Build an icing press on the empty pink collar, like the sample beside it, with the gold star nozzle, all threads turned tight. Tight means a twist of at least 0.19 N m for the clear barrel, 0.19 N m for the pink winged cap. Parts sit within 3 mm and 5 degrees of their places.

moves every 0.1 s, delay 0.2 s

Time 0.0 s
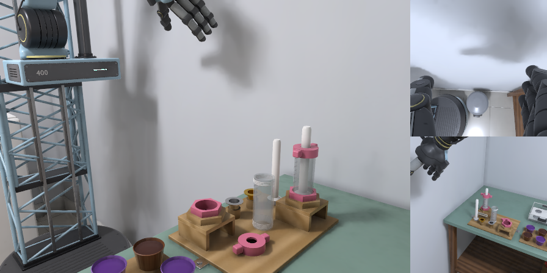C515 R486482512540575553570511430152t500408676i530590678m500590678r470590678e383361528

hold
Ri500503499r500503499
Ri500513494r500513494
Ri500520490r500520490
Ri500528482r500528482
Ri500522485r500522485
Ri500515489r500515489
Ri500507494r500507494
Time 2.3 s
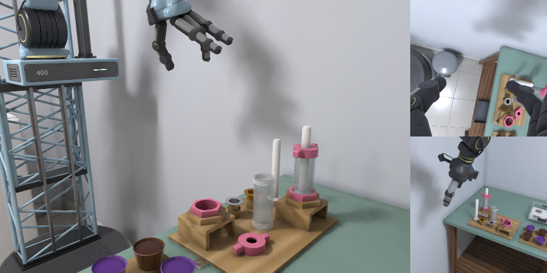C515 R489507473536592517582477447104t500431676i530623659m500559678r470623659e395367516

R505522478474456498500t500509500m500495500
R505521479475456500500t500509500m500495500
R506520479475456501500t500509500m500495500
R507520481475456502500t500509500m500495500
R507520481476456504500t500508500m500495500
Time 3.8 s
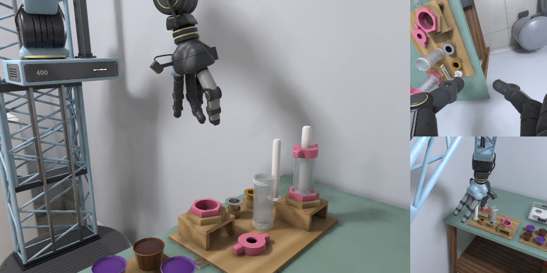C515 R502539441524597495459515590050t500462676i530623659m500536678r470623659e407393477

R523524480504472504500
R523523481506484504500i500503497r500503497e520549476
R524522483507495504500e524546484
R526521486506499504500e522549485
R525521486506500503500i500504496r500504496e518554483
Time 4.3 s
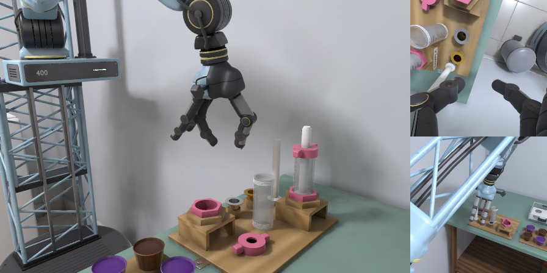C515 R514551430513599512415505553047t500464676i530622659m500534678r470622659e413420457

R521518488505500502500e514547487
R511510494e507526493
hold
hold
hold
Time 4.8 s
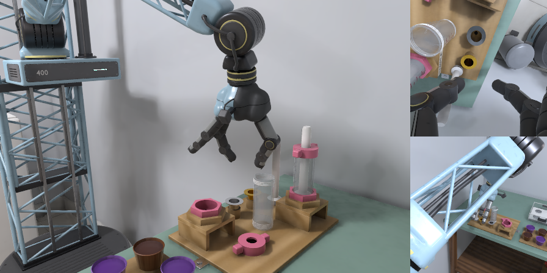C515 R523560425507598520415496552047t500464676i530622659m500534678r470622659e422443451

R504509493e503514496
R508518487e506528494
R509524486e508534493
R507521490e505527495
R503512495e503517496
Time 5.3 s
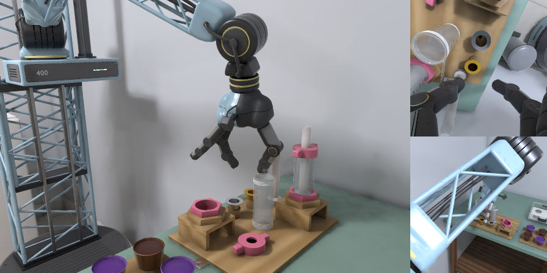C515 R524563422508598520415496553047t500464676i530622659m500534678r470622659e422448449

hold
hold
hold
R501505501
R501511501
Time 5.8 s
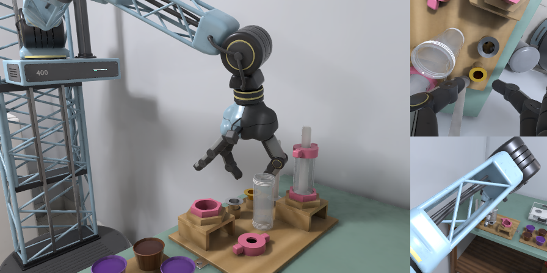C515 R526568419508598520415496553047t500464676i530622659m500534678r470622659e424456448

R501517503
R502519504
R502517504
R501513503t500502500i500503497m500499500r500503497
R500507501t500505500m500496500
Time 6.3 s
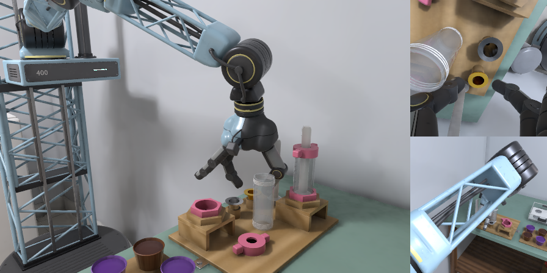C515 R527576421508598520415496553047t500464676i530622659m500534678r470622659e425459448

R500504501
Rt500505500i500503497m500496500r500503497
Rt500504500m500496500
Rt500501500m500499500
Rt500503499i500502499m500497499r500502499
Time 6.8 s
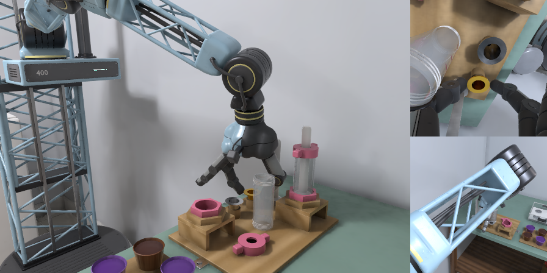C515 R527579421508598519415497553038t500468676i530621660m500530678r470621660e426462448

R500498500t500502499i500499500r500499500
R500488500t500503499i500498502m500496499r500498502
R499476499500502500500i500494504r500494504
R494463498498508500500i500492506r500492506
R486458497497515500500i500494504r500494504
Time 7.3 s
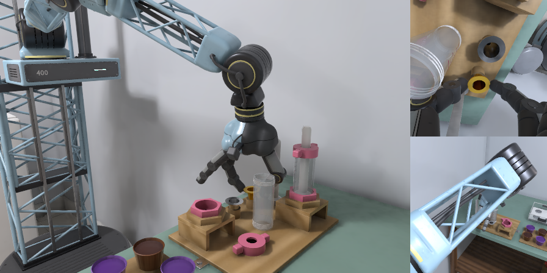C515 R527577421508598519415497553036t500470676i530620661m500529677r470620661e426460448

R474460489497527500500i500495503r500495503
R462470481497537500500
R458483472498544499500
R460491467499545498500
R465499460501545498500
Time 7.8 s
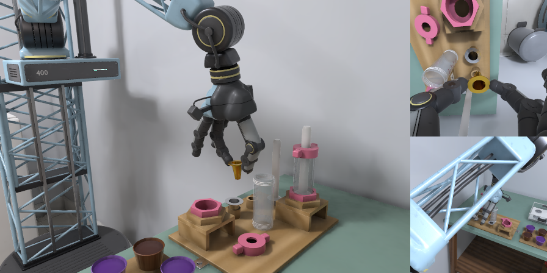C515 R515558415515598508446501584035t500470676i530611667m500529677r470611667e414437449

R470504457503542498500
R479508460504533499500
R488508468504523500500
R495506483502512500500
hold
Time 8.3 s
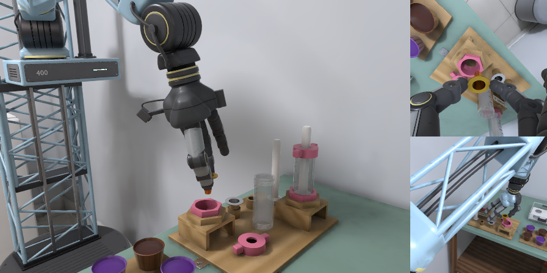C515 R501558397521598499511499599035t500470676i530610667m500529677r470610667e406427449

R500499500
hold
R501501500
R500504501
R500508501
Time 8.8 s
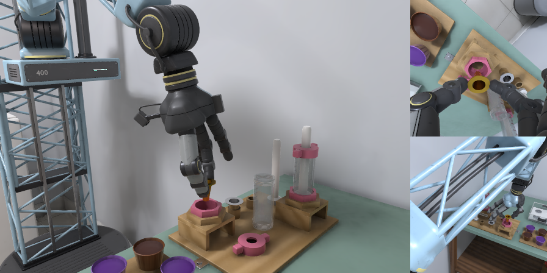C515 R500560392521598498521497598035t500470676i530610667m500529677r470610667e407429448

R501514500
R501516499m500497500
R500514499t500501500m500499500
R499509499500500500500t500499500m500501500
R500505500
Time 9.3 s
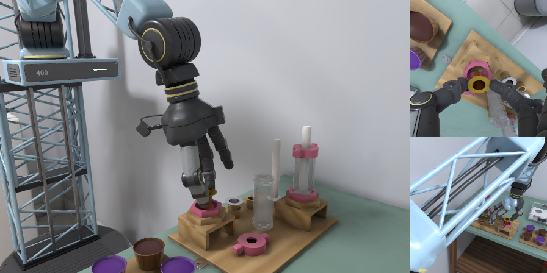C515 R500565392521598499521497598035t500470676i530610667m500529678r470610667e408432447

Rt500498500m500501500
R500501500m500501500
Rt500497500m500503500
Rt500494500i500505497m500506500r500505497
Rt500494500i500509494r500509494
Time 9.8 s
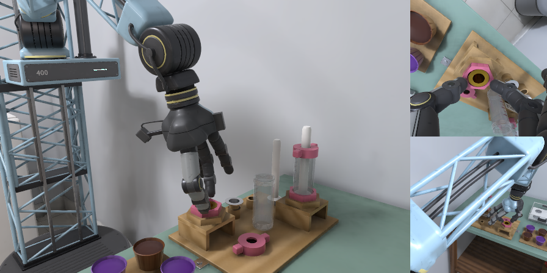C515 R501568392521598499521497598038t500468676i530610667m500530678r470610667e409434447

Ri500510493r500510493
R502498501500499500500t500498500i500509493m500501500r500509493
R512491503499493500500t500497500i500506495m500502500r500506495
R524484506497485501500t500498500
R536480509495475504500i500502498r500502498
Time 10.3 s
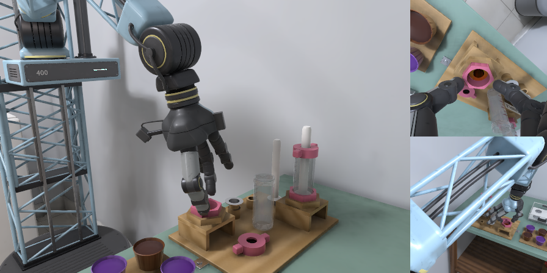C515 R501567392521598499520497598050t500462676i530621660m500536678r470622660e409434447

R544480512495468508500
R546481512496467511500i500501499
R545482512498470512500
R537487510499481511500
R529492508499492508500
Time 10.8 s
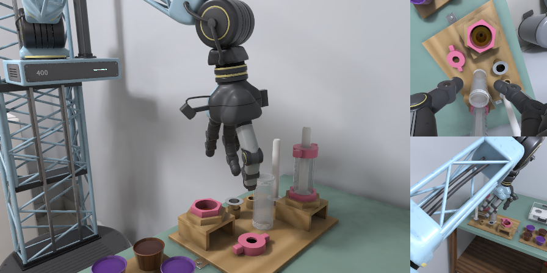C515 R518558397512599500476503597053t500461676i530624657m500537678r470624657e421441451

R516497505
R506499502
hold
hold
R499504500
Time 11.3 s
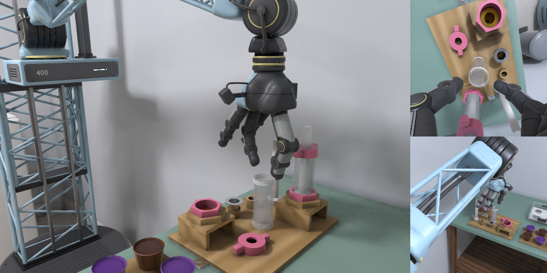C515 R530554400500600500460500592053t500461676i530624657m500537678r470624657e436452458

R498508500
R498514499
R500517499
R500516500
R500512501t500502500m500499500
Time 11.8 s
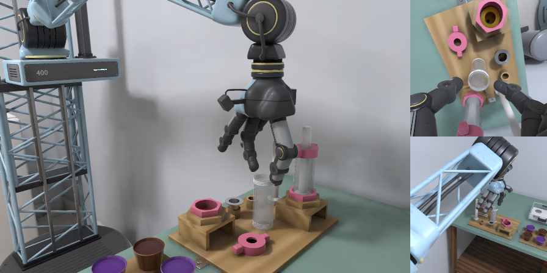C515 R530557400500600500460500592053t500461676i530624657m500537678r470624657e436453458

R499507500500500500500t500505500m500495500
R500504500t500508500m500492500
R500502500t500510500m500489500
Rt500505499i500499501m500493499r500499501
Rt500511497i500494505m500484495r500494505
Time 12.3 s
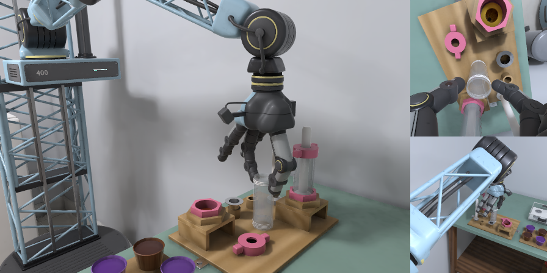C515 R530563400500600500460500592043t500466676i530624657m500532678r470624657e437456458

Rt500518494i500493506m500473490r500493506
R500498500t500520494i500492506m500471489r500492506
R498489499500499500500t500520493i500492506m500471489r500492506
R495479498500498500500i500492506r500492506
R487468496500493500500i500492505r500492505
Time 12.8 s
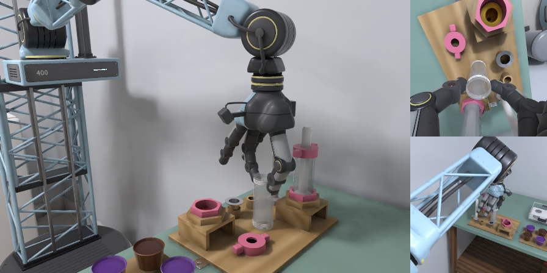C515 R530563400500600500460500592035t500469675i530617663m500528677r470617663e437456458

R478462494500488500500t500519494i500492505r500492505
R468462491500485500500i500492505r500492505
R461467490501483500500i500492505r500492505
R457478488501482500500i500492505r500492505
R455489487501483500500i500492504r500492504
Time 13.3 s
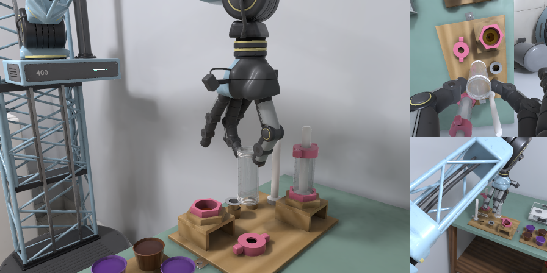C515 R521548398500600499446501584035t500470675i530606670m500528677r470606670e428442455

R462502490501487500500
R473510493500491501500
R487509497i500497501r500497501
hold
R499499500
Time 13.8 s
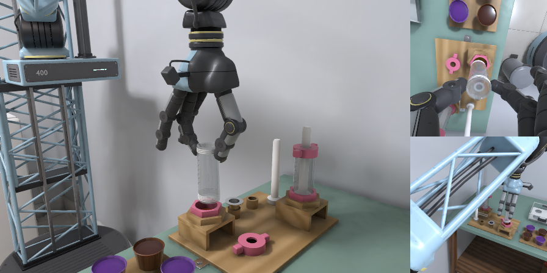C515 R501545392500600500426500567035t500470675i530596676m500528677r470596676e412432450

hold
hold
R500502501
R499504501
R499506501
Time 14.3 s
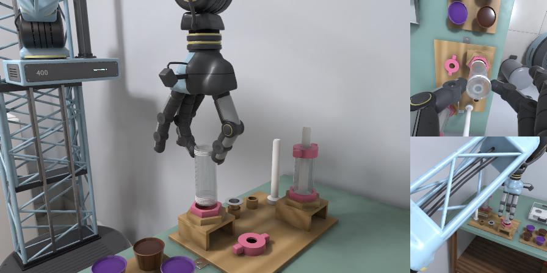C515 R500545392499600500426500567035t500470675i530594676m500528677r470594676e411432449

R499506500
R500505500
R500505500
R500505500
R500506499
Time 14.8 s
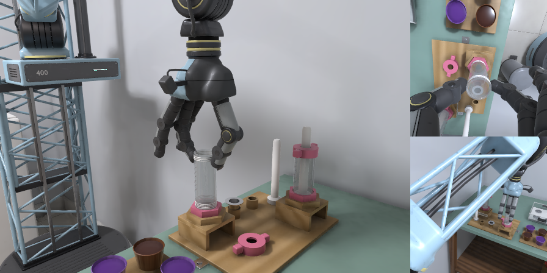C515 R500548392499600500426500567035t500470675i530594676m500528677r470594676e411433449

R500506499
R500506500
hold
R499499500
hold
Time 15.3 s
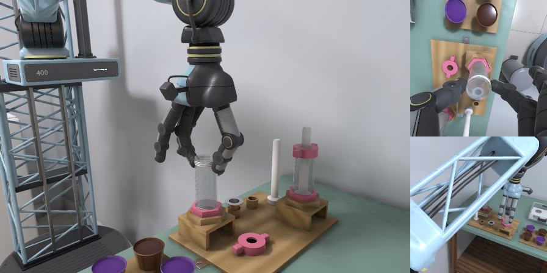C515 R500550392500600500426500567035t500470675i530594676m500528677r470594676e412434449

hold
R500500500
hold
hold
R500500500500513500500
R499500500500528500500
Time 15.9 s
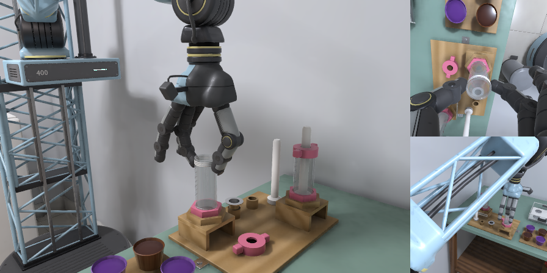C515 R500550392499600500426500567035t500470675i530594676m500528677r470594676e412434449

R499500501500539500500
R499500500500544500500
R500500500500546500500
R500500500500547500500
R499501501500547501500
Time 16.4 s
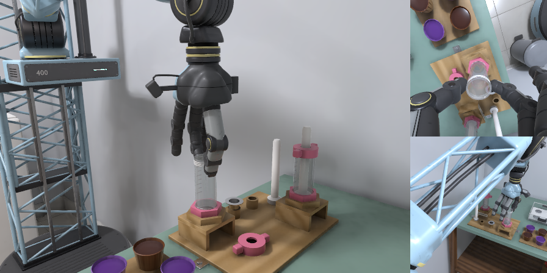C515 R500550392500600500475500597035t500470675i530594676m500528677r470594676e415432451

R499500500500547501500
R500500500500546501500
R499501500499547500500
R499501501499548500500
R499501500500549501500
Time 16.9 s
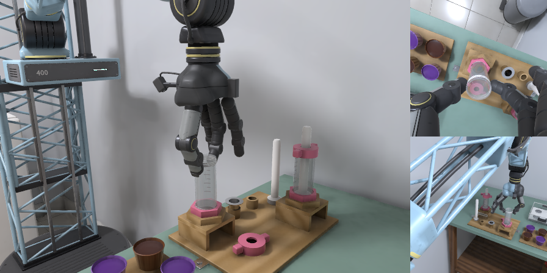C515 R500550392500600501548500588035t500470675i530594676m500528677r470594676e421429457

R500501500500549501500
R500501500500549501500
R499501500500549501500
R500501500500548501500
R500501500500548501500
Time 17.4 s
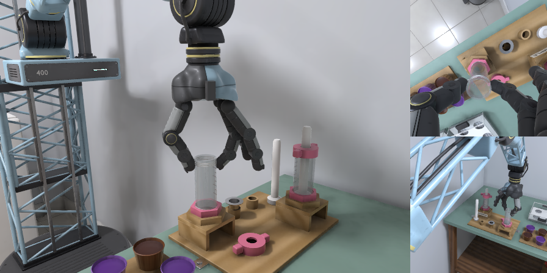C515 R500550393500600500600500510035t500470675i530594676m500529677r470594676e427426463

R500501500500549500500
R500501500500549500500
R500501500500549501500
R500501500500548501500
R500501500500548501500
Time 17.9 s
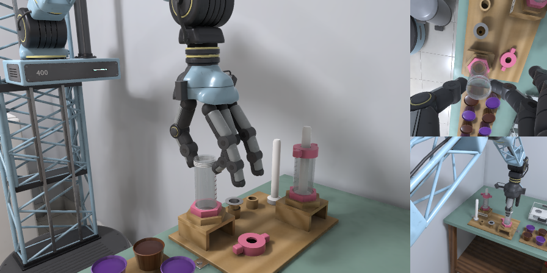C515 R500550392501600500571500430035t500470675i530594676m500528677r470594676e434426469

R500501499500549501500
R501501499500549500500
R500501499500549500500
R499501499500549500500
R500501499500549501500
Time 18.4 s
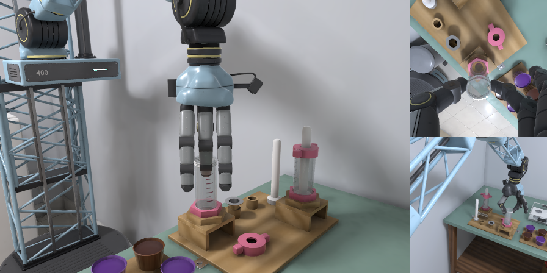C515 R501550392500600500491500400035t500470675i530594676m500528677r470594676e441427475

R500501499500548501500
R500501499499547500500
R499501499499547500500
R499501499500547500500
R499501499500546501500
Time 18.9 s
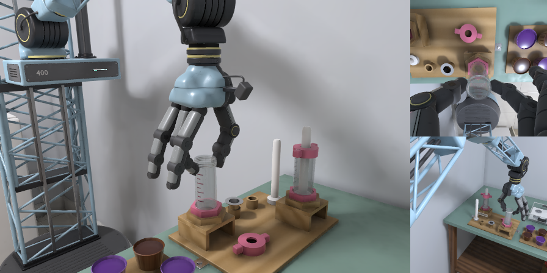C515 R501550392500600500423500436035t500470675i530594676m500528677r470594676e447429480

R499501499500546501500
R499501500500547500500
R499501500499547500500t500513496m500480494
R499501499499547501500t500503499m500495499
R500501500500545501500t500499500m500501500
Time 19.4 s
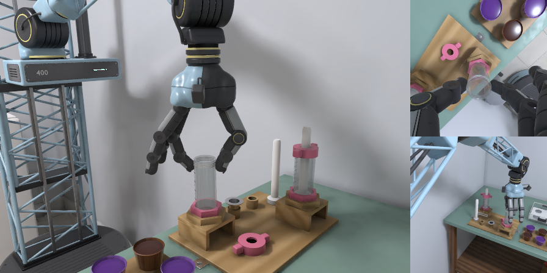C515 R500551392500600500403500523035t500470675i530594676m500528677r470594676e452433485

R500501500500532500500
Rt500499500
R499500500500494500500t500499500m500499500
R499500499500480500500t500496500m500503500
R500500499500468500500t500492500i500513494m500507500r500513494
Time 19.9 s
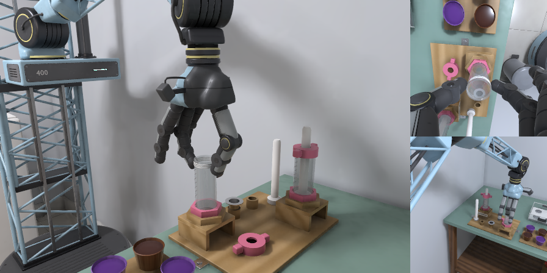C515 R500551392500600500428500569039t500468675i530594676m500531677r470594676e456436489

R500500501500459500500i500517491r500517491
R500500501500454500500i500517490r500517490
R500500500500453500500i500516489r500516489
R501500500501454500500t500499501i500514489r500514489
R500500501501453500500i500511491r500511491
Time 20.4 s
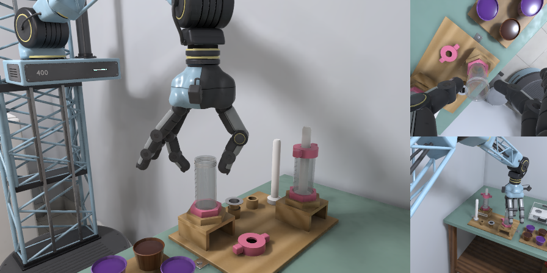C515 R500551392500600500401500510053t500461675i530611668m500537678r470611668e453433485

R500500501501452499500
R499499500500452499500
R500499500500452500500i500502499r500502499
R500500501500452500500
R500500501500452500500e490496491
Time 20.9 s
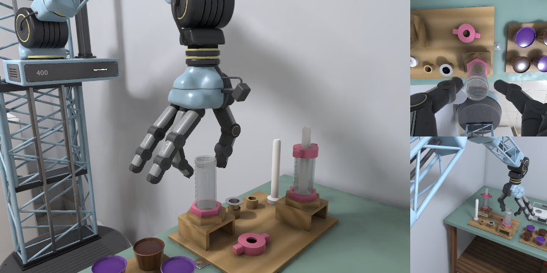C515 R500551392500600500422500438054t500460676i530623658m500538678r470623658e446429480

R499500500501452499500
R500500500501452500500
R500500500500452500500
R500500501500452499500
R500499501500452499500
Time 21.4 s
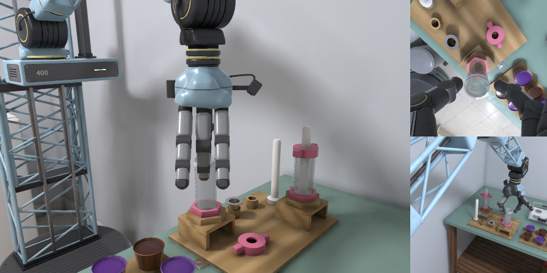C515 R500551392499600500497500400054t500460676i530625657m500538678r470625657e440427474

R499499500500452500500
R500500500500452500500
R501500501501452500500
R500500500501452500500
R500500500500452500500
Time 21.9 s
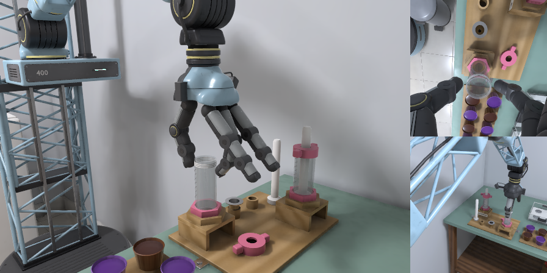C515 R500551392500600500575500434054t500460676i530625657m500538678r470625657e434426468

R500500500500452500500
R500500500500452500500
R500500500501452499500
R500500501501453499500
R500500501500453499500
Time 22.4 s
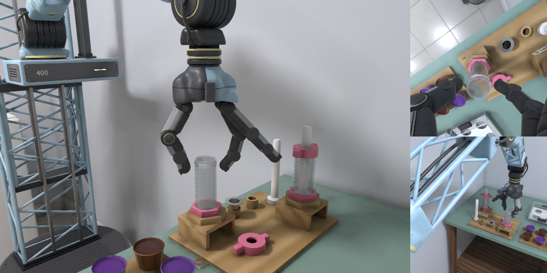C515 R500551392499600500597501524054t500460676i530625657m500538678r470625657e427427462

R500500501500452500500
R500500500500452500500
R500500500500452500500
R500500500500452499500
R500500500500452499500
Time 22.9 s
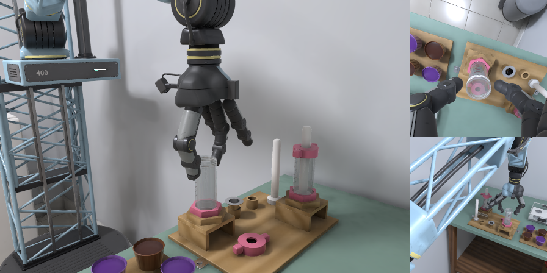C515 R500551392500600500553500585054t500460676i530625657m500538678r470625657e421429456

R500500500500453500500
R500500500500454500500t500503500m500498501
R501500501500454500500t500507500m500494501
R500500500500455499500t500510500m500491501
R500500500500464499500t500506500m500489500
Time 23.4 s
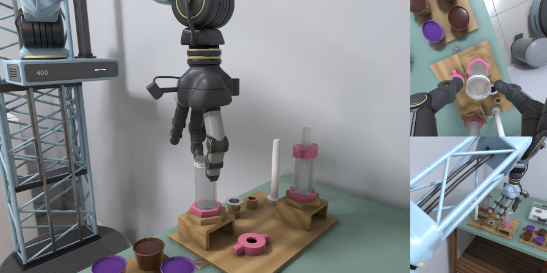C515 R500551392500600500462500593053t500461676i530625657m500537678r470625657e415432451

R500500500500475500500t500506500m500494500
R500500501500487500500t500503499m500495498
Rt500511497i500497503m500485495r500497503
Rt500517495i500493506m500476491r500493506
Rt500517494i500491508m500475491r500491508
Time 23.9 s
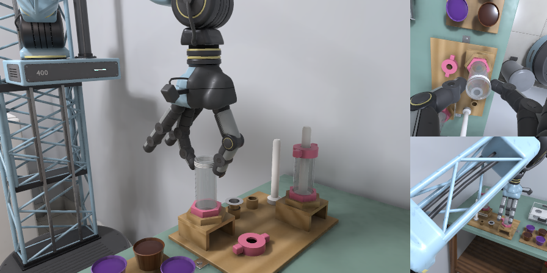C515 R500551392500600500424500564038t500468676i530625657m500529679r470625657e411435448

R500499500500502500500i500492507r500492507
R500499500500512500500t500516495i500492506m500476492r500492506
R500499500500525500500i500492506r500492506
R500500500500537501500i500494504r500494504
R500500500500543501500i500495504m500476492r500495504
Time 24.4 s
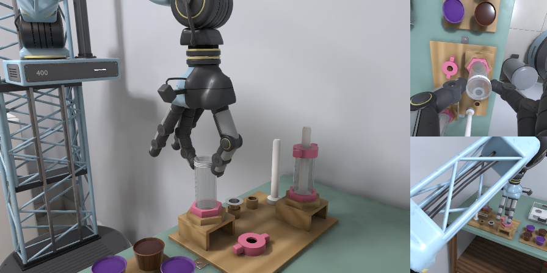C515 R500551392500600500428500569035t500470675i530614666m500528678r470614666e412434448

R500500500500546500500i500497502r500497502
R499500500500547500500i500497502r500498501
R499500500500548500500
R500500500500548501500
R500500500500548501500
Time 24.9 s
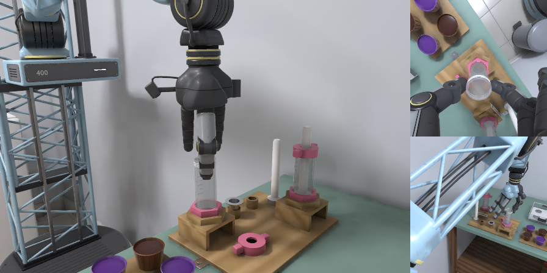C515 R500551392500600500495500600035t500470675i530607671m500528678r470606672e417431453

R500500500500548500500
R499500500500548500500
R499500501500548501500
R500500500500548501500
R500500500500549501500
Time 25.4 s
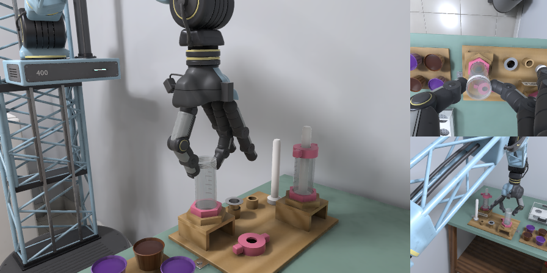C515 R500551392500600500578500562035t500470675i530606672m500528678r470602674e423428458

R500500500499549500500
R500500500499548500500
R499500500500548501500
R500500500500548501500
R500500499500548501500
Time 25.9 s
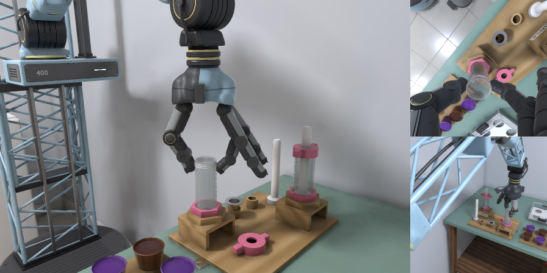C515 R501551393500600500599500488035t500470675i530606672m500528678r470602674e430426465

R500500500500548500500
R499500500500548500500
R499500500500548500500
R500500500500548501500
R500500499500548501500
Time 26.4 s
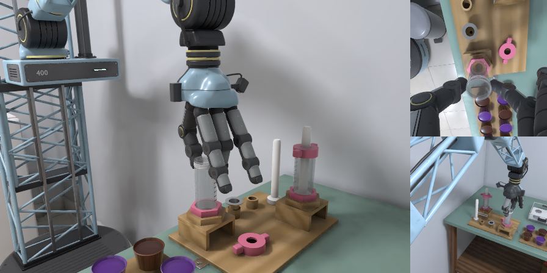C515 R500551392500600500548500412035t500470675i530606672m500528678r470602674e436426470

R500500499500548500500
R500500500500548500500
R499500500500548500500
R500500500499548501500
R499500500499548501500
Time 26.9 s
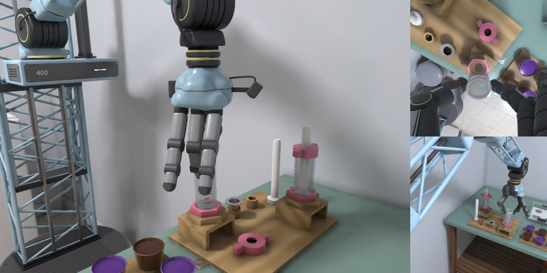C515 R501551392500600501464501407035t500470675i530606672m500528678r470602674e443428476

R500500500500548500500
R499500499500548500500
R499500499500548500500
R500500500499542500500
R500500500499535501500
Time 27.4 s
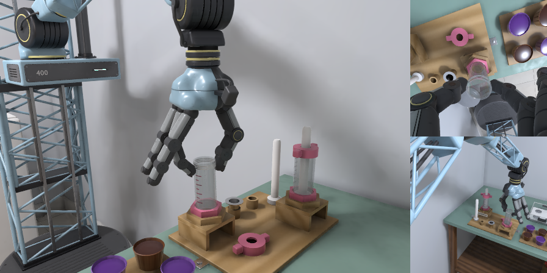C515 R500552392500600501405500468035t500470675i530606672m500528678r470602674e449431482

R499500500500529501500
R500500500500525500500
R499500499500522500500
R500500500500520500500
R500500500500519500500
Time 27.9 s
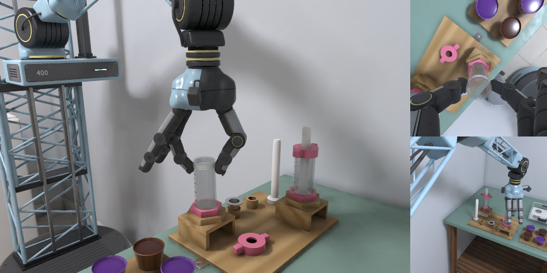C515 R500552392500600500403500525035t500470675i530606672m500528678r470602674e453433486

R500500500500519500500t500514496m500477493r500506496
R499500500500519500500
R500500500500519500500
R499500500500519500500
R500500500500520500500
